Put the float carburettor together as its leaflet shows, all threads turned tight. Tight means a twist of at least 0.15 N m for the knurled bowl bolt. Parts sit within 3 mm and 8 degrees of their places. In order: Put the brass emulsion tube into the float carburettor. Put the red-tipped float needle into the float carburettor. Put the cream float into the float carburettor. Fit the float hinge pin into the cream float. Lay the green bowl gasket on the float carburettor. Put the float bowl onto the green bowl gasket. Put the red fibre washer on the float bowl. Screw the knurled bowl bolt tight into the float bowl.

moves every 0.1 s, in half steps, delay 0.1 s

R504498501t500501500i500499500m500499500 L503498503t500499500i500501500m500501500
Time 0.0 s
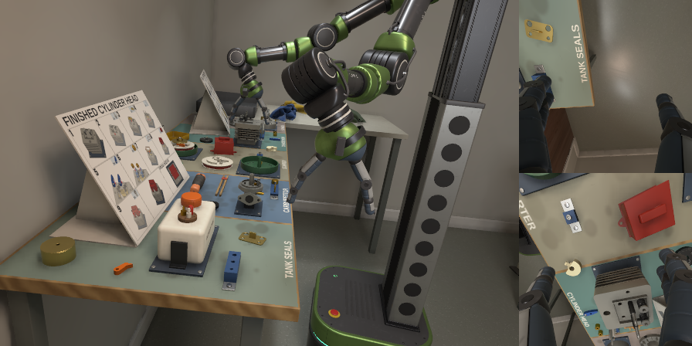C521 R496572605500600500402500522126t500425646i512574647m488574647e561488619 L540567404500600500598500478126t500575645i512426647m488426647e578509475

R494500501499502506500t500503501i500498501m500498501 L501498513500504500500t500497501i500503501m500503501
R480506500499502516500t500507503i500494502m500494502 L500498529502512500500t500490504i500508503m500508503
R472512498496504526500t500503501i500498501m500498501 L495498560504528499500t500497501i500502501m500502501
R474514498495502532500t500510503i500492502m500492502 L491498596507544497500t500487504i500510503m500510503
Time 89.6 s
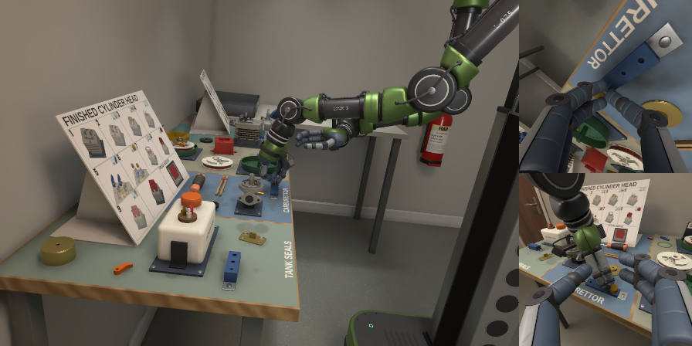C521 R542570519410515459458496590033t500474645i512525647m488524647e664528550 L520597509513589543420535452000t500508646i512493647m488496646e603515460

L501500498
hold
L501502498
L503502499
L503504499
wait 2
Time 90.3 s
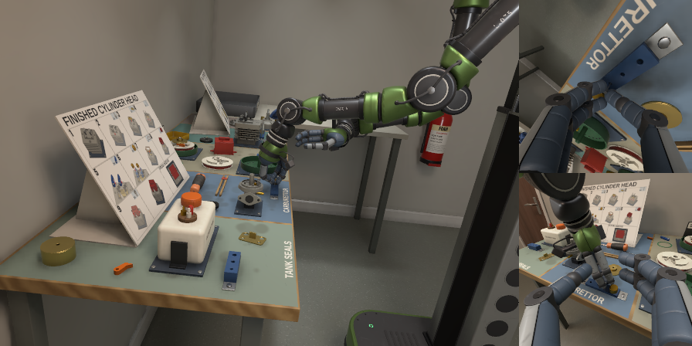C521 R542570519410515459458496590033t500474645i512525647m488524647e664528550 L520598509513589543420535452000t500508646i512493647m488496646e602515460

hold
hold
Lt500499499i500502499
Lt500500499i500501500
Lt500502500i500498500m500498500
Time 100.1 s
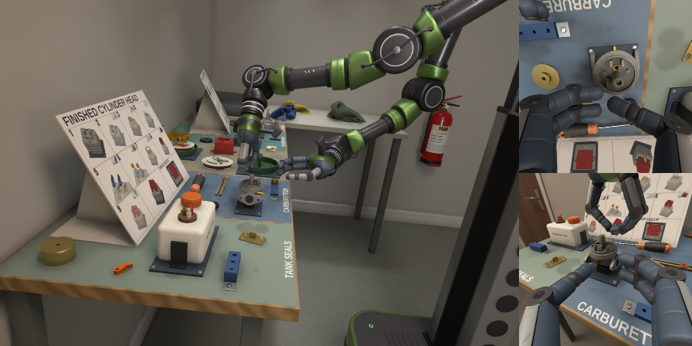C521 R526583482410515459458496590033t500474645i512525647m488524647e638527545 L498581474500600500478500402003t500510628i512490630m488489630e579496464

L503520497t500501501i500500501m500500501
L505514498t500501501
hold
L504502500
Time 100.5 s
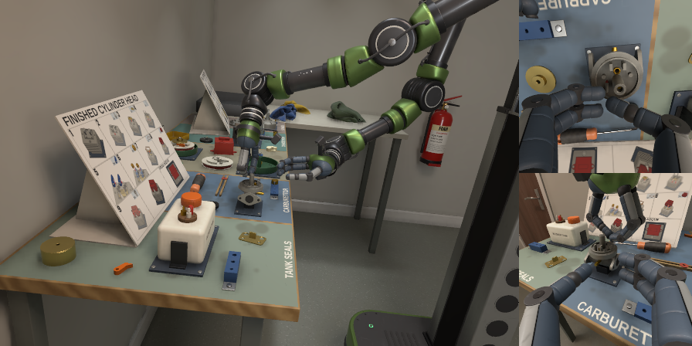C521 R526583482410515459458496590033t500474645i512525647m488524647e638527545 L498585474500600500478500402001t500509628i512491630m488491630e576492465

hold
hold
hold
hold
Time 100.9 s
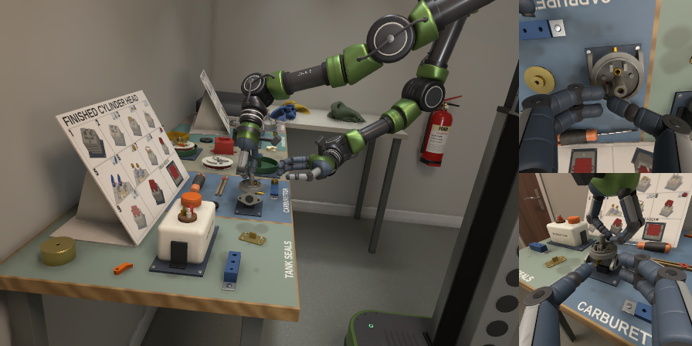C521 R526583483410515459458496590033t500474645i512525647m488524647e638527545 L498586474500600500478500402002t500510629i512491630m488490630e575491466

hold
hold
L505494498
L507494498
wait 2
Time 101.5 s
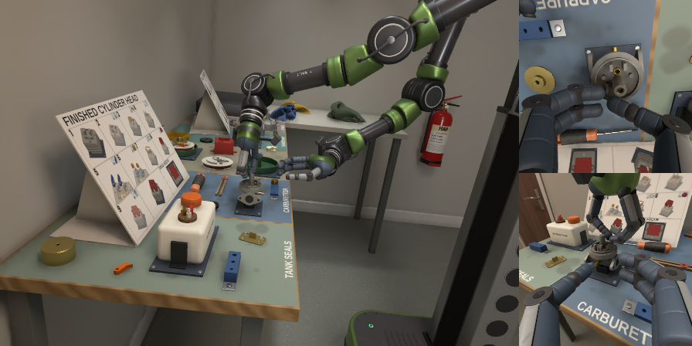C521 R526583483410515459458496590033t500474645i512525647m488524647e638527545 L498585474500600500478500402002t500510629i512491630m488490630e576491466

hold
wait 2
L504500500
L504502500
L504504500
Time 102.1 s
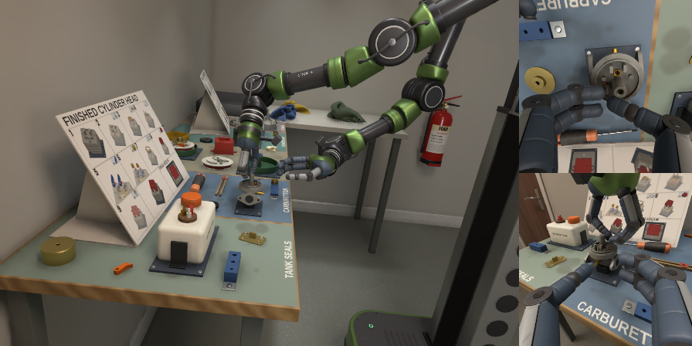C521 R526583483410515459458496590033t500474645i512525647m488524647e638527545 L498585474500600500478500402002t500510629i512491630m488490630e576492465

L504504500
L505504498
L505502498
L505500498
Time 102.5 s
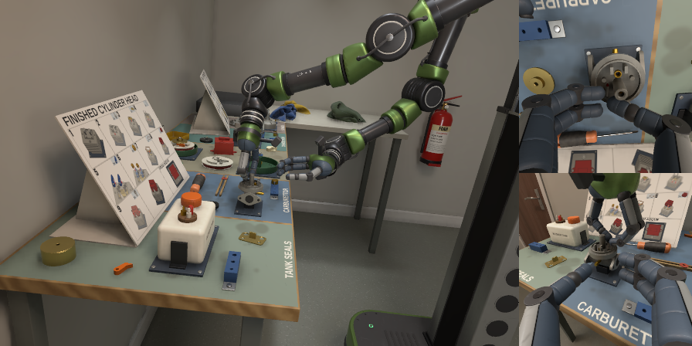C521 R526583483410515459458496590033t500474645i512525647m488524647e638527545 L499587474500600500478500402002t500510629i512491630m488490630e575490466

L507500498
hold
hold
hold
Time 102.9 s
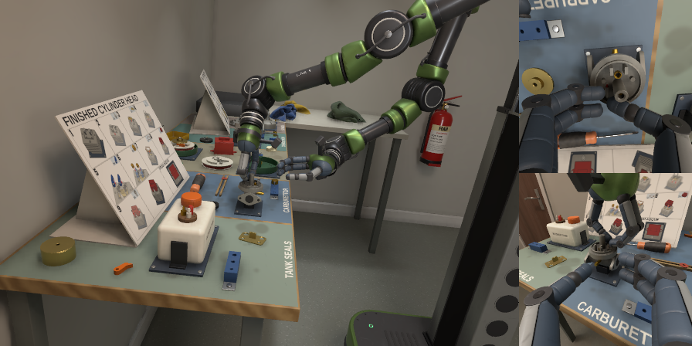C521 R526583483410515459458496590033t500474645i512525647m488524647e638527545 L499587474500600500478500402002t500510629i512491630m488490630e574488466

hold
L504498500
hold
L504500500
hold
L507500498
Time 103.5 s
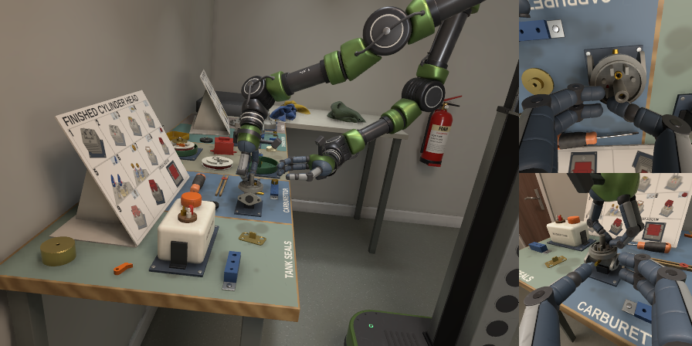C521 R526583483410515459458496590033t500474645i512525647m488524647e638527545 L499587474500600500478500402002t500510629i512491630m488490630e573487467

Le502502501
Lt500497500i500504500m500504500
Lt500496500
Li500504500m500505500
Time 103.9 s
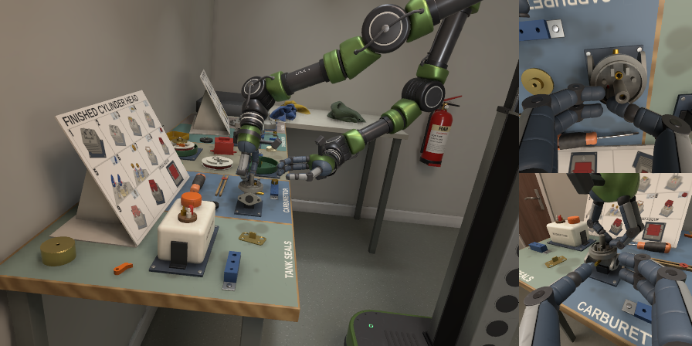C521 R526583483410515459458496590033t500474645i512525647m488524647e638527545 L499588474500600500478500402001t500509629i512491630m488491630e572486467

L508498496t500499500i500501500m500501500
Lt500497498i500502499m500502499e503504499
Li500502499m500502499
hold
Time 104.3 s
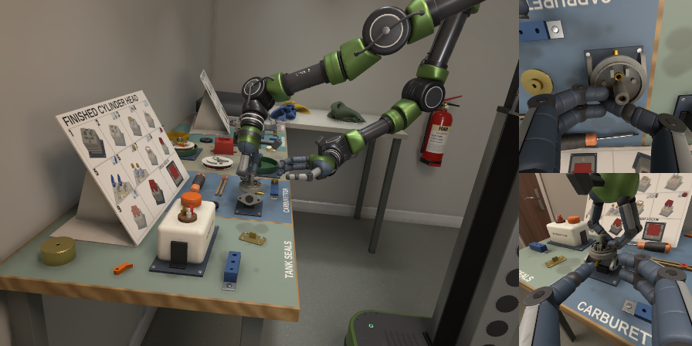C521 R526583483410515459458496590033t500474645i512525647m488524647e638527545 L499588474500600500478500402000t500506629i512495630m488495630e573487467

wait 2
Lt500500501i500500501m500501499
hold
Lt500499500
Li500501500
Lt500497498i500502499m500502499
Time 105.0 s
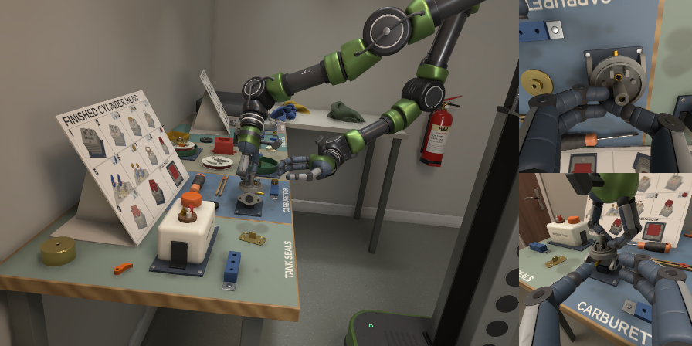C521 R526583483410515459458496590033t500474645i512525647m488524647e638527545 L499588474500600500478500402000t500505628i512496630m488495630e573487467

Lt500499500i500501500m500501500
Lt500499500
L505498498m500502500
Lm500502499
hold
L504496500
Le503504499
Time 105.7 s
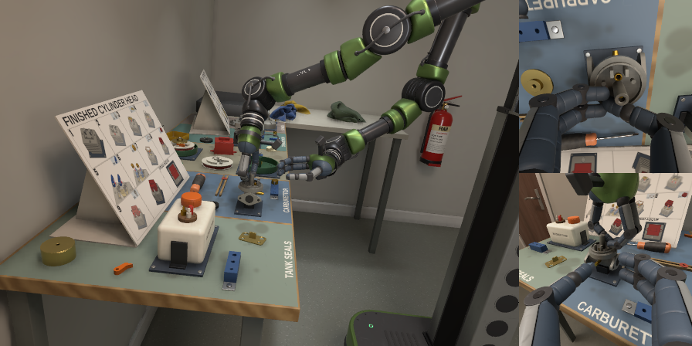C521 R527583483410515459458496590033t500474645i512525647m488524647e638527545 L499588474500600500478500402000t500505629i512496630m488495631e572486467

L504494500e510514497
Le515520495
L507492498e517522496
L505490498
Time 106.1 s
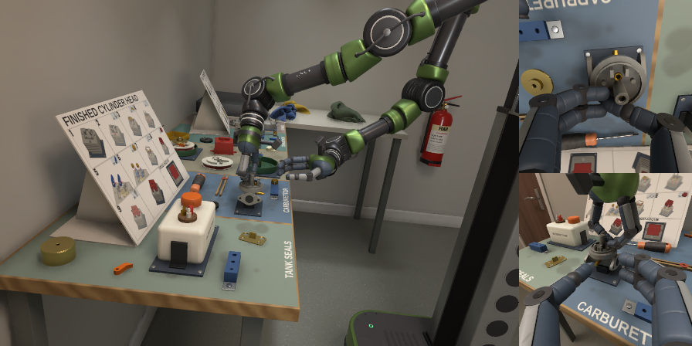C521 R526583483410515459458496590033t500474645i512525647m488524647e638527545 L499588474500600500478500402000t500505629i512496630m488495630e573488466

L507488498
L504488500
L504488500
hold
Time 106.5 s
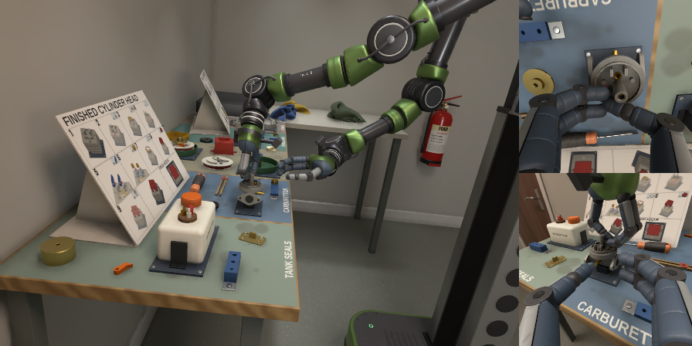C521 R526583483410515459458496590033t500474645i512525647m488524647e638527545 L499587474500600500478500402000t500505629i512496631m488495630e576491466

hold
L503494499
hold
hold
hold
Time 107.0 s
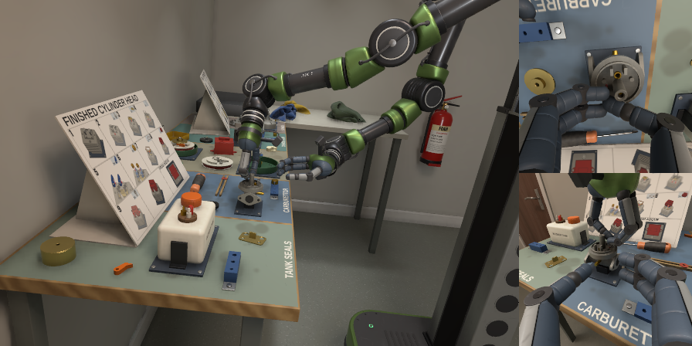C521 R526583483410515459458496590033t500474645i512525647m488524647e638527545 L499586474500600500478500402000t500505629i512496631m488495630e577493465

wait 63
L504494500
L504490500
L504482501
L503474503
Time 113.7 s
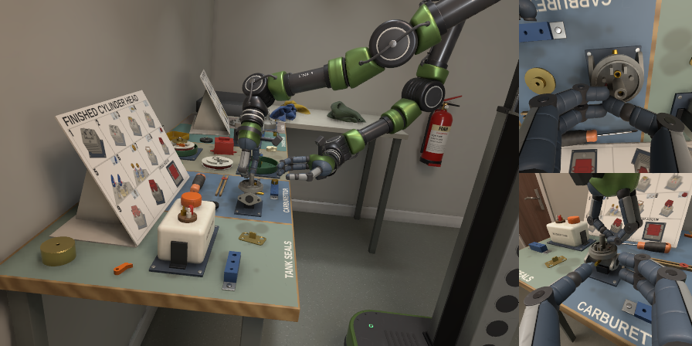C521 R526583483410515459458496590033t500474645i512525647m488524647e638527545 L499585474500600500478500402000t500505629i512496631m488495630e577493465

L502468505
L504462508m500501500
L506458513
L513456518501498498500
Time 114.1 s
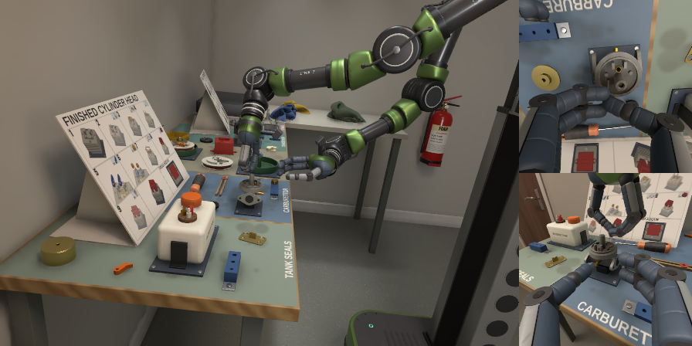C521 R526583483410515459458496590033t500474645i512525647m488524647e638527545 L499581475500600500478500402000t500505629i512496631m488495630e579496465

L521460525503492493500
L529468530508484486500
L539478534510478480500
L545486534512472474500
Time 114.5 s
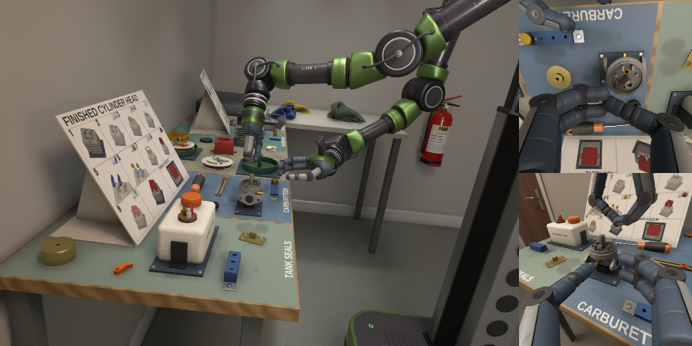C521 R526583483410515459458496590033t500474645i512525647m488524647e638527545 L501576478503600502481502402000t500505629i512496631m488495631e581498465

L549492534513468471500
L554494533514466469500
L553494530515466471500
L551494528514468473500
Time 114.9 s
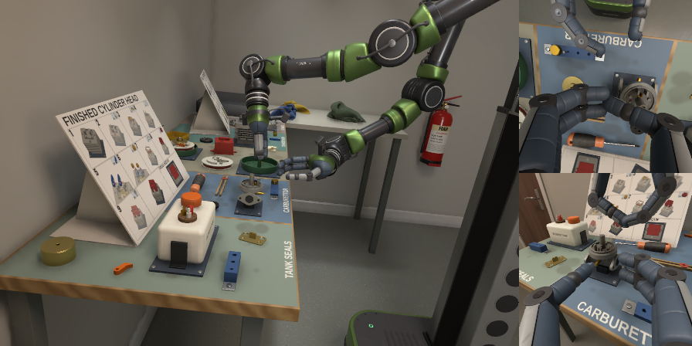C521 R526583483410515459458496590033t500474645i512525647m488524647e638527545 L509574484517598511500511401000t500505629i512496631m488495631e577493467

L543494523511474476500
L534496517509480482500
L522496510
hold
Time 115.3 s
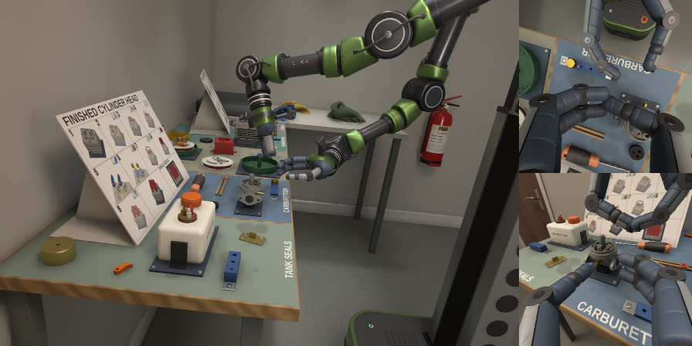C521 R526583483410515459458496590033t500474645i512525647m488524647e638527545 L515574488527594520515516402000t500505629i512496631m488495631e574489467

hold
L506496500501500498500
hold
hold
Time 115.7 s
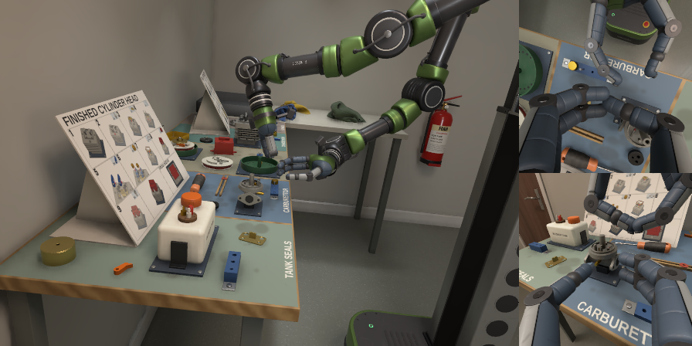C521 R526583483410515459458496590033t500474645i512525647m488524647e638527545 L516574489528594521517516403000t500505629i512496631m488495631e574488467

hold
hold
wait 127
L498498495499504504500
L488500487496510509500
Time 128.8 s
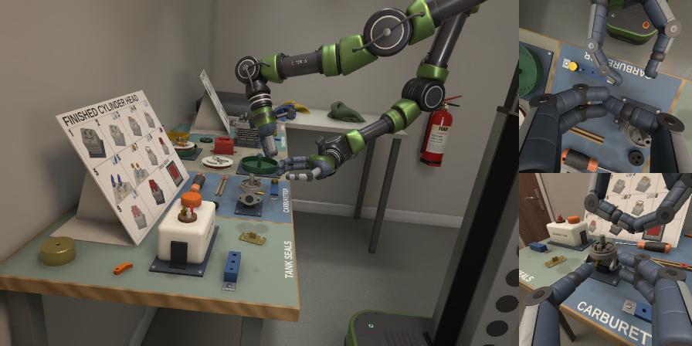C521 R526583483410515459458496590033t500474645i512525647m488524647e638527545 L516574489528594521517516403000t500505629i512496631m488495631e573487467

L474504478496520518500
L461506468493528525500
L451508460490536533500t500501500i500499500m500499500
L444508455489540534500t500503500i500497500m500497500
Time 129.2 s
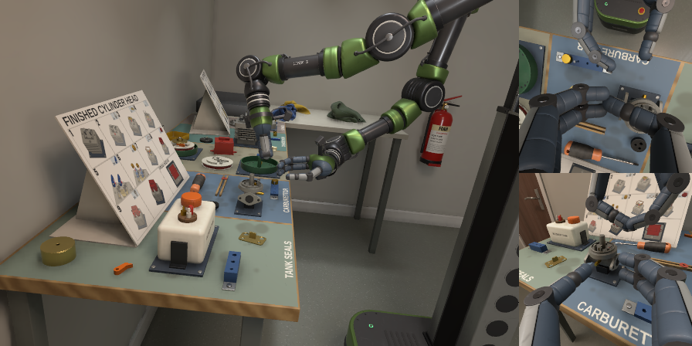C521 R526583483410515459458496590033t500474645i512525647m488524647e638527545 L511575486522596516506515401000t500505629i512496631m488495631e575490467

L445512454489538534500t500505500i500495500m500496500
L450516456491536531500m500496500
L464526459493526525500
L475534465496518518500
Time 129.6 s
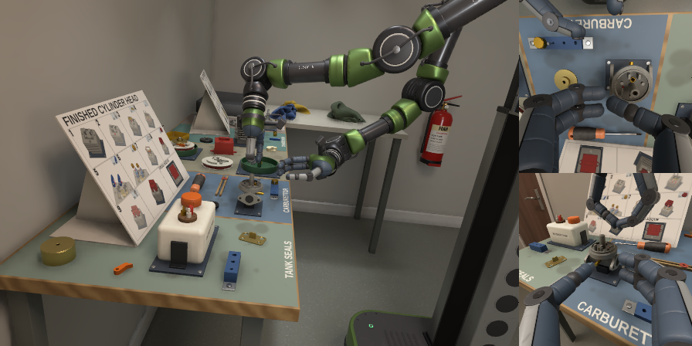C521 R526583483410515459458496590033t500474645i512525647m488524647e638527545 L502577479507599508484509402001t500510629i512491631m488491631e579496464

L486536474
L496536483
L501530492
L503522497
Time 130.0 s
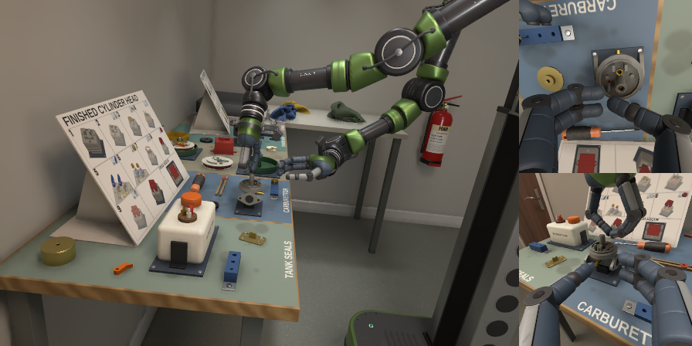C521 R526583482410515459458496590033t500474645i512525647m488524647e638527545 L499583475502600506478507403003t500510629i512490631m488490631e580497463

hold
hold
hold
hold
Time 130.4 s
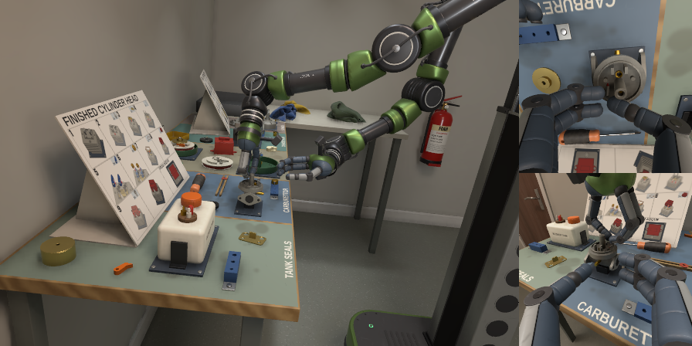C521 R526583483410515459458496590033t500474645i512525647m488524647e638527545 L499585474502600506478507403003t500510629i512490631m488490631e578495463

hold
L503500499
L503502499
L503506499
L503508499
L503510499
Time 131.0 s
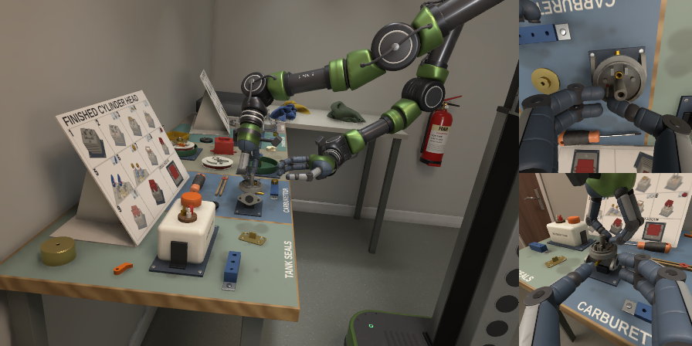C521 R526583483410515459458496590033t500474645i512525647m488524647e638527545 L499586474502600506478506403003t500510629i512490631m488490631e578494463

L505510498
L505508498
hold
Lt500501501
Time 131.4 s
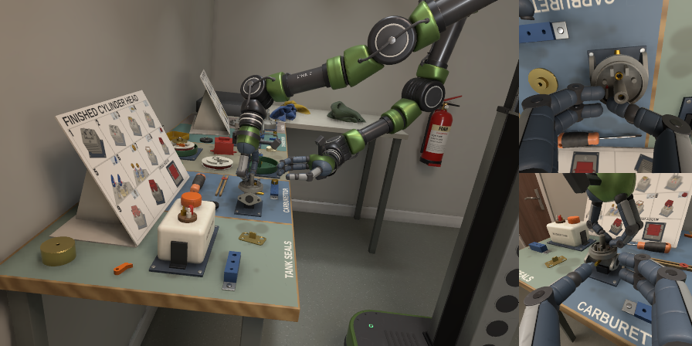C521 R526583483410515459458496590033t500474645i512525647m488524647e638527545 L499588474502600506478506403002t500510628i512490631m488490631e575491464

Lt500502502
hold
hold
L505502498t500503503
L505504498t500498502i500504501m500504500
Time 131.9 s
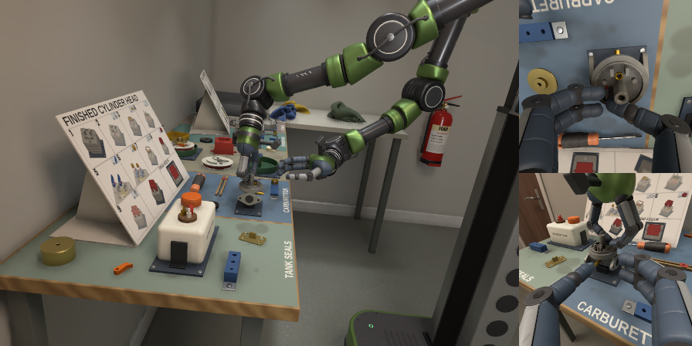C521 R527583483410515459458496590033t500474645i512525647m488524647e638527545 L499588474502600506478506403001t500509628i512491630m488490631e574490464

Lt500497502m500505500
Lt500497501i500505500m500505500
Lt500498499i500501499m500502499
R500498500 Li500501499
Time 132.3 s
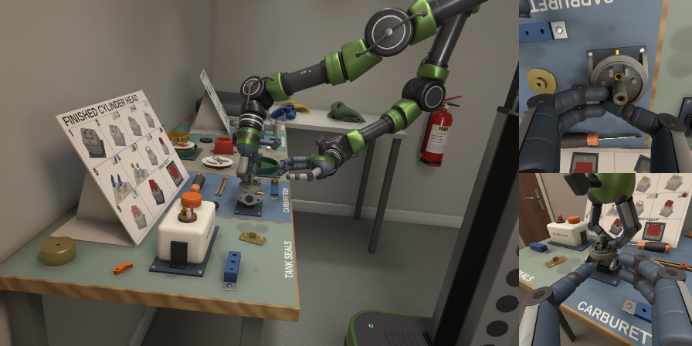C521 R527582482410515459458496590033t500474645i512525647m488524647e638527545 L499588474502600506478506403000t500506629i512494630m488494631e573487465

hold
Lt500499500m500501499
hold
hold
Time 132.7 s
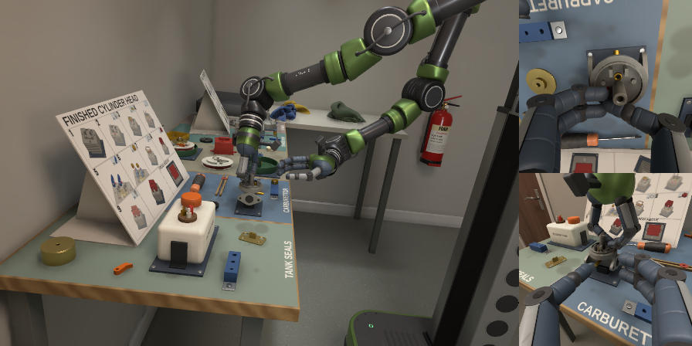C521 R526582482410515459458496590033t500474645i512525647m488524647e638527545 L499588474502600506478506403000t500506628i512495629m488495630e572487465

hold
hold
hold
L504498500
L504496501
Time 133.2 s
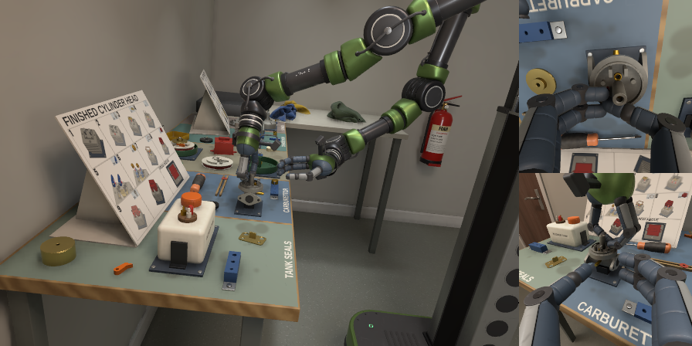C521 R526582482410515459458496590033t500474645i512525647m488524647e638527545 L499588474502600506478506403000t500505628i512495629m488495630e572487465

L504494501t500499500
L504492501
L504490501i500501500
L504488501
